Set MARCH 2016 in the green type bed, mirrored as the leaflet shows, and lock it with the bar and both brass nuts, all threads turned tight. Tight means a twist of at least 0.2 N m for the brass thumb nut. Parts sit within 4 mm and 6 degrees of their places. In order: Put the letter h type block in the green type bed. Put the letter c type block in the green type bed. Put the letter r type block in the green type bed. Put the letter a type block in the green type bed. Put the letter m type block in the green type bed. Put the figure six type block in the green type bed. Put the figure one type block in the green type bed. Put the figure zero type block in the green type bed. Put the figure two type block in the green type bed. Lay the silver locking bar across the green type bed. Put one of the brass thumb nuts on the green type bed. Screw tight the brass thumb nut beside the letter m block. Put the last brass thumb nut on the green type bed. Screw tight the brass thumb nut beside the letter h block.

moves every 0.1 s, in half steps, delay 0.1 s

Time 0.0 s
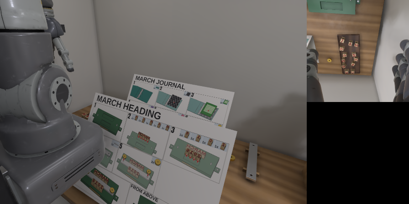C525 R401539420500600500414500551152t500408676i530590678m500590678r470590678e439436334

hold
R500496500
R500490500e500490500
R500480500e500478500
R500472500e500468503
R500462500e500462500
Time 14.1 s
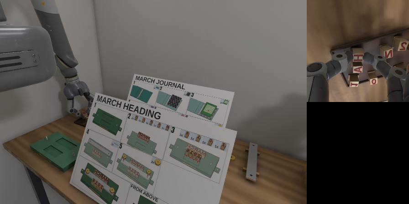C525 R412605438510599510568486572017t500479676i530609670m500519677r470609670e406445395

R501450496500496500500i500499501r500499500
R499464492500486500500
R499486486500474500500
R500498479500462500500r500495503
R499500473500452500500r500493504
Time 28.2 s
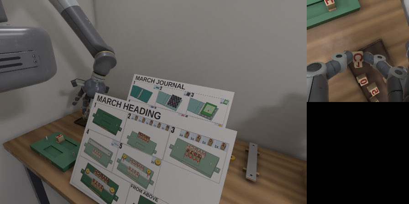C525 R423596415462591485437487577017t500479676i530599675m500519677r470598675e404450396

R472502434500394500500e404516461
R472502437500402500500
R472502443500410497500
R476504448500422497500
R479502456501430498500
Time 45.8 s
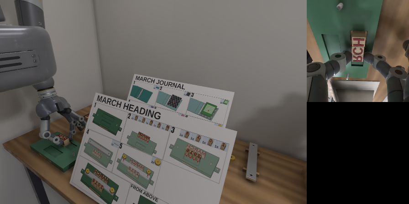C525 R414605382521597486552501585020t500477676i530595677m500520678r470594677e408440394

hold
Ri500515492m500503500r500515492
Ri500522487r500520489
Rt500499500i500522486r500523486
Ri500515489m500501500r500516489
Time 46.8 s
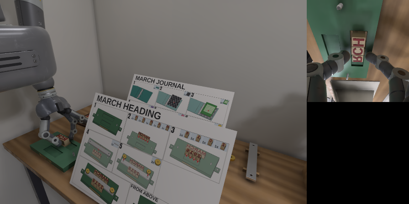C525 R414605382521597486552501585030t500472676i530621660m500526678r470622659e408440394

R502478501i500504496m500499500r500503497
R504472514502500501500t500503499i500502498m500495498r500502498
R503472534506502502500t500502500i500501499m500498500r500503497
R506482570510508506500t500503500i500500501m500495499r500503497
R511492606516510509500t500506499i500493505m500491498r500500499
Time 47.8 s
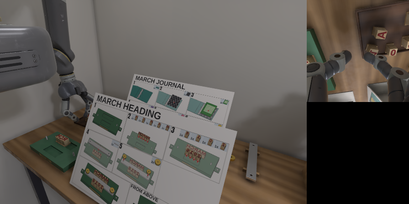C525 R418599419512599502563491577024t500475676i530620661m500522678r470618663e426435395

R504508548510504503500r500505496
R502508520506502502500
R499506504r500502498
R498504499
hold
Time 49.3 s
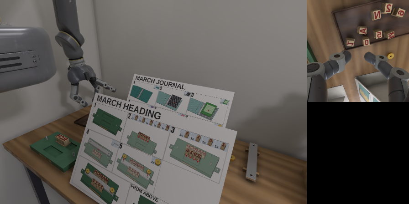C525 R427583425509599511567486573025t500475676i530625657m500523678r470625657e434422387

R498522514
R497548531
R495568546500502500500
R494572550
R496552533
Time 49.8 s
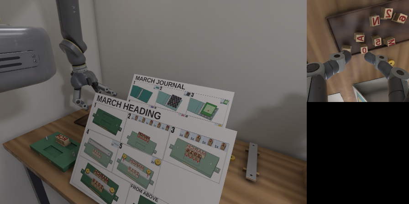C525 R426593432509599510567487573025t500475676i530625657m500523678r470625657e434431393

R498526514e498528512
R500510506e496510505
R502506501e496504502
hold
hold
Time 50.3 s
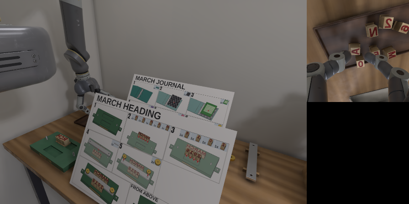C525 R426601436509599510567486573025t500475676i530625657m500523678r470625657e435440397

hold
hold
R498506499
R498512499
R498520499
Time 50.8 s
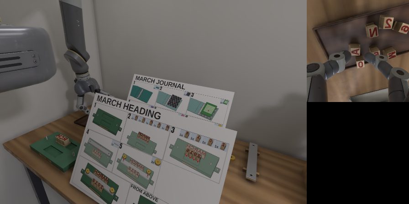C525 R426601436509599510567486573025t500475676i530625657m500523678r470625657e434440397

R498524499
R500522497
R500514500t500504500m500495500
R500508500t500505500
Rt500505500m500495500
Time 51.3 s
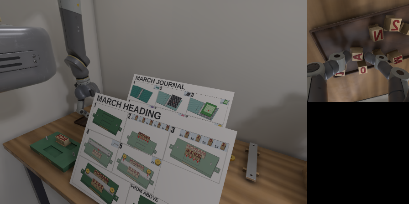C525 R425607436509599510567486573023t500475676i530625657m500522678r470625657e432445399

Rt500501500m500498499
Rt500503498i500497502m500492497r500497502
Rt500507497i500493506m500487495r500493506
Rt500509496i500493506m500485494r500493506
Ri500492506r500492506
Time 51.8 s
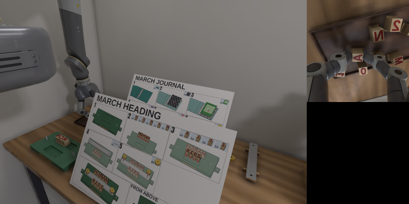C525 R425607436509599510567486573017t500478676i530622659m500519678r470622659e432445399

Rt500509497i500492506r500492506
Ri500492506r500492506
R500496500i500492505r500492505
R500480500i500492505m500486495r500492505
R500462500i500492505r500492505
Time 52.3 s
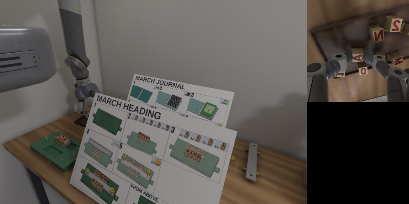C525 R425607436509599510567486573017t500478675i530610669m500518678r470610669e432445399

R500450497500496500500i500492505r500492505
R500452494500492500500r500493504
R501470490498484499500
R500490482498474499500
R499500473500460500500e494488495
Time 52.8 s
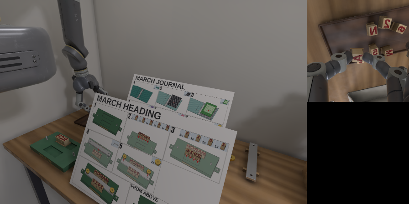C525 R425596435509599511562486577017t500478675i530599675m500518678r470599675e434435395

R497500469500450500500
R499500470500454500500
R498500475500462500500
R498500477500466500500
R500500479498466499500e430496490
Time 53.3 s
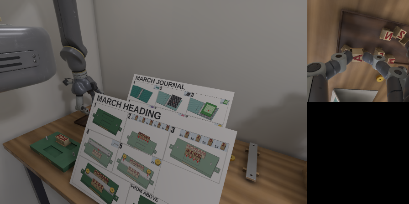C525 R425596428504599514526486595017t500478675i530599675m500518678r470598675e428432393

R499502470498456499500e409504487
R498502459500438500500
R497498453500422500500
R497496448500410500500e432514485
R501502440500402500500e439522488
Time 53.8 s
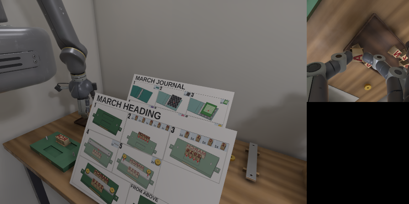C525 R424596419497599513475486596017t500478675i530599675m500518678r470598675e404433389

R499502439500398500500e445524488
R496502436498396499500e452524489
R496500436498396499500e453524487
R496500439500398500500e450526484
R496502439500398500500e446528481
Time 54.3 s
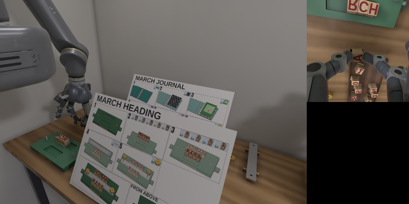C525 R423596401487599504406486532017t500478675i530599675m500518678r470598675e389439386

R495502441498400499500
R494500445498408499500
R494500451500416500500
R496500458500428500500
R498500465498440499500
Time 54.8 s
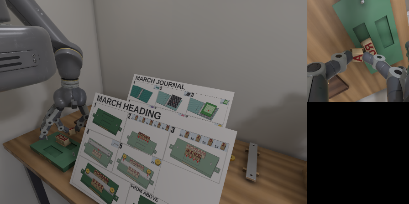C525 R421596385489599492418486444017t500478675i530599675m500518678r470598675e375445379

R496502471498454499500
R497502479500466500500
R500510487500478500500
R501522493500490500500
R500526497500496500500e496530505
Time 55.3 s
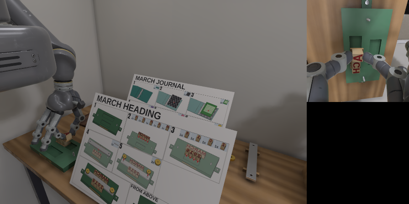C525 R421597378493599488447486416017t500478675i530599675m500518678r470598675e367449374

R500524500e495526503
R498514499
hold
hold
R502502501
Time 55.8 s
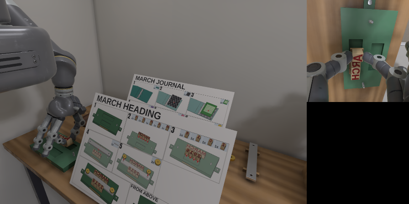C525 R421602378493599488449486415017t500478675i530599675m500518678r470598675e366454375

R500504503500498500500
R500506503
R500506503
R499508502
R499510502
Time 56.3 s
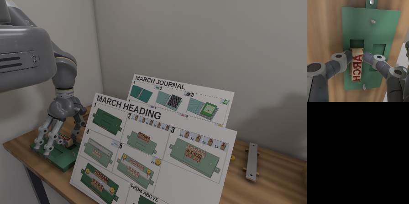C525 R421603379493599488450486415017t500478675i530599675m500518678r470598675e367456376

R499508502
R497506500
hold
R500502500
hold
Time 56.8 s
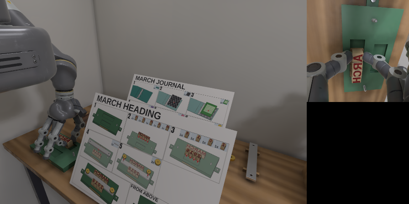C525 R420605379493599488450486415017t500478675i530599675m500518678r470598675e367457376

hold
Rt500507498m500490497r500499500
Rt500502499m500496499
Rt500499500m500501500r500501500
Rt500498500m500502500r500501500
Rt500497500m500503500
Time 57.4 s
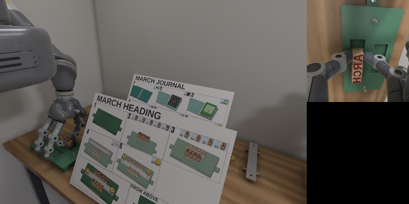C525 R420605379493599488450486415019t500478675i530599675m500520678r470598675e367457376

Rt500496500m500503500
hold
Ri500503498m500502500r500503498
Rt500498500
hold
hold
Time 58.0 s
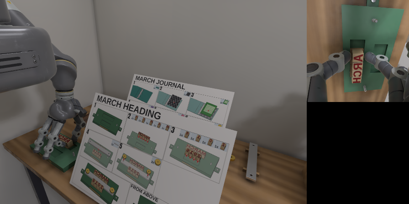C525 R420605379493599488450486415027t500474675i530601674m500524678r470600674e367457376

hold
Rt500499500
hold
R500498500
R500488500
R502478501t500501501i500523484m500499500r500523483
R504472511500498500500t500501500i500522485m500495499r500522485
R509472526500496500500t500502501i500517487m500499500r500518487e504480498
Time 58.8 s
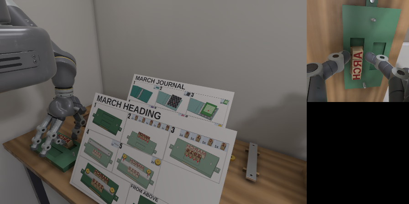C525 R420602379493599488450486415027t500473676i530615665m500524678r470613666e367455375

R517484554500494500500t500501500e512496510
R526494584500490500500e522510524
R537500612499486502500e534522537
R543500633500484500500e541534542
R546500641500484500500e548538546
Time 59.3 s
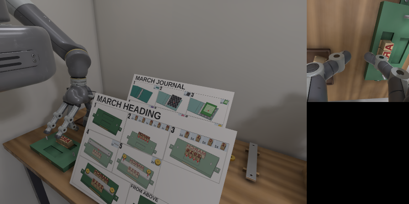C525 R427599401494599487458486410025t500474676i530625657m500523678r470624657e372455380

R545500642500482500500e555540546
R546500641503482500500e561544546
R544500637503484500500e563548543
R537500617503486500500
R530502595503488500500
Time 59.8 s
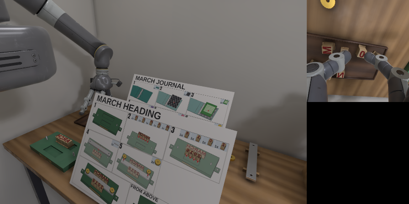C525 R440599439497599485474485405025t500474676i530625657m500523678r470624657e388467393

R518504565
R509508536504496501500
R503508515
R500508503
hold
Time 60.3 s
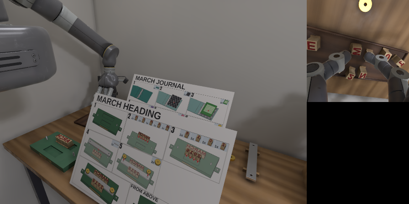C525 R444600452497599486479486403025t500474676i530625657m500523678r470624657e398474397

R498502499500500500500
hold
hold
R501506498
R501512498
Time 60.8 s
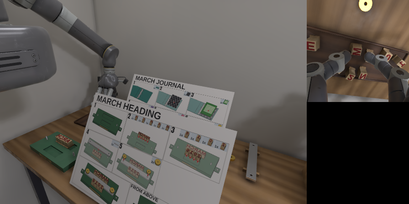C525 R444601452497599486479486403025t500474676i530625657m500523678r470624657e398474397

R501520498
R501524498500502500500
R501520498
R500514500t500504500m500496500
R500508500t500505500m500495500
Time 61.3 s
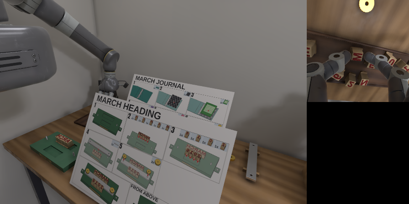C525 R444606451497599486478486403025t500474676i530625657m500523678r470624657e399478398

Rm500495500
Rt500501500m500499500
Rt500503499i500499501m500493498r500499501
Rt500507497i500495504m500488495r500495504
Rt500509497i500491508m500485494r500492506
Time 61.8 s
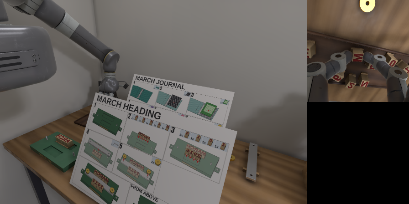C525 R444607451497599486478486403018t500477676i530624658m500519678r470624658e399479398

Rr500492506
Rt500510497i500492506m500486495r500492506
Ri500492506r500492505
R500496500i500492505r500492505
R500478500i500493505r500492505
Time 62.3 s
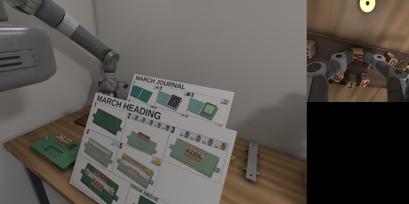C525 R444607451497599486478486403017t500478676i530611668m500518678r470610668e399479398

R500460497i500495503r500492505
R498450490i500496502r500492505
R495452478i500499500r500491504
R488470448500504500500i500497501r500493503
R479490417500506500500i500495502r500495502e448468475
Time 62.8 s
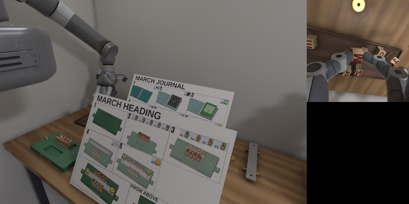C525 R443596448497599487478487403017t500478676i530604672m500519678r470598675e396470396

R472500385497508500500
R465500361497508500500i500494503
R464500347500510500500
R462500343500510500500e443460452
R464500344497510500500e448470453
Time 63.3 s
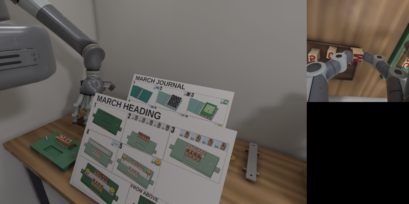C525 R434596412495599488470487406017t500478676i530596676m500519678r470595676e380457387

R466500351496508499500e457474458
R471498373497508500500e466476466
R479502401497506500500e478492476
R485512437497504500500e486506488
R491522467
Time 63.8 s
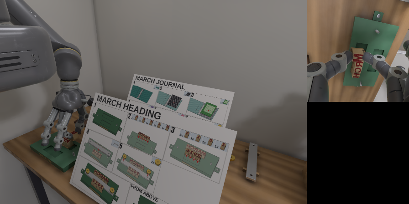C525 R426596378495599488463487408017t500478676i530596676m500519678r470595676e368451376

R497526487
R500524497
R500514500
R500504500
hold
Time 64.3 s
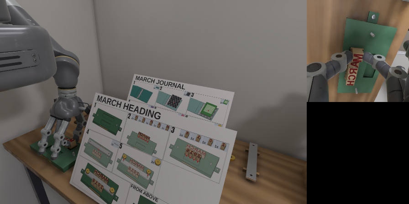C525 R425602375495599487462486408017t500478676i530596676m500519678r470595676e368456377

hold
R499502502500502500500
R496504505500504500500
R496504505500506500500
R497504503500506500500
R499508502
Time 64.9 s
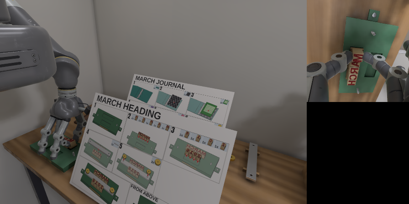C525 R425602376495599487460486409017t500478676i530596676m500519678r470595676e368456377

R500510500
R500510500
R500508500
hold
hold
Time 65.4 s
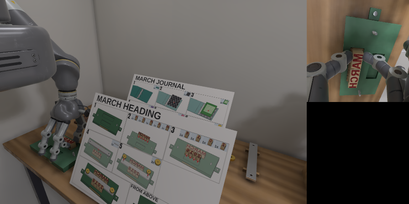C525 R424605376494599487459486410017t500478676i530596676m500519678r470595676e369458378

hold
Rt500505499m500493498
Rt500501500m500499500
Rt500499500m500501500
Rt500497500m500502500
Rt500496499m500503499
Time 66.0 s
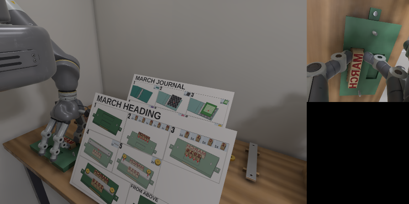C525 R424605376494599487459486410019t500477676i530596676m500520678r470595676e369458378

Rt500495500i500508496m500505500r500509496
Ri500517491m500504500r500519490
Rt500498500i500517490r500520488
Ri500514490r500516489
Ri500509493r500512491
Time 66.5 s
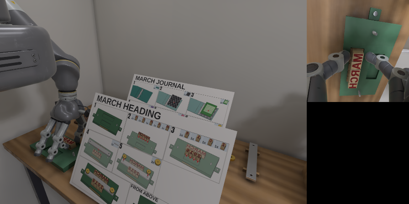C525 R424605376494599487459486410029t500472676i530610669m500525678r470611668e369458378

Ri500510491r500508493
Ri500508494r500505496
R500494500r500502498
R500484500r500504496
R500476506502502501500t500501500m500497499r500502498e500480494
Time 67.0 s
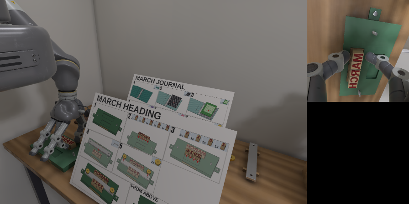C525 R424604376494599487459486410030t500472676i530624657m500525678r470622659e369456378

R503472515t500505499i500497503m500492498r500500499e504476495
R505478538502506501500t500501500i500499500m500498500r500503497e518478507
R507490563503512505500t500505499i500498502m500494499r500502498e529486522
R511498593505516507500t500500501i500502498m500503501r500505496e543496533
R515500619508520506500e553500539
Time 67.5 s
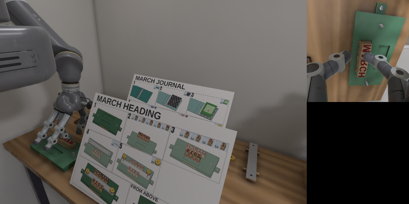C525 R425599385492599490454487412022t500475675i530621660m500521677r470620661e372452379

R515500638509524508500e555502541
R517500648511526509500t500499500r500504496e559508542
R517500650512526507500r500503497e557514538
R516500652513526506500e555518534
R514500648513526506500e552524531
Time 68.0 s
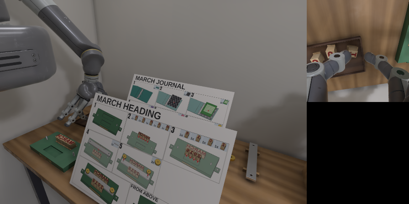C525 R429599423484599500436490424025t500474676i530622659m500523678r470622659e387454390

R514498642513526506500e549528528
R512498625513524506500e540532523
R509500601512518505500
R504504574509514502500
R501506545507510501500
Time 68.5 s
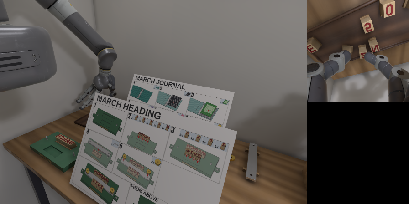C525 R433599459480597514421493439025t500474676i530622659m500523678r470622659e400462397

R500510521
R499508507
R499506502
hold
hold
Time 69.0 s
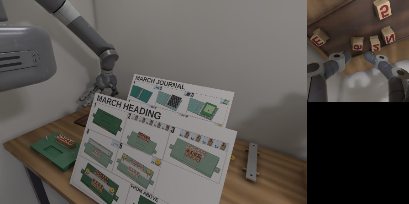C525 R433601466481597517419494442025t500474676i530622659m500523678r470622659e402465398

R501500498
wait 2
R500506500
R500512500502502501500
R501520498
R503524497500502500500
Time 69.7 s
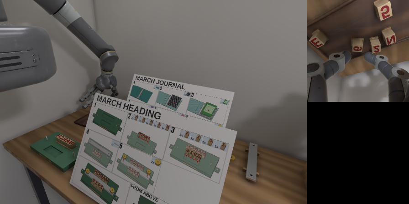C525 R433602466480596518418494443025t500474676i530622659m500523678r470622659e402466399

R500522497500502500500
R497516500t500504500m500496500r500502498
Rt500505500m500495500
Rt500505500
Rt500501500m500499500
